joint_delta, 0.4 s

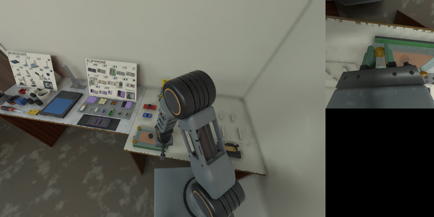R joints -29 33 135 1 13 22, 327 147 859, -1 0 -100, -9 100 0, 24. Torso joints 560. Base. Camera 16 164 1583, 64 -2 -77, -4 -100 0

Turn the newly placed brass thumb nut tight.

R501500499501499599488 B500500500
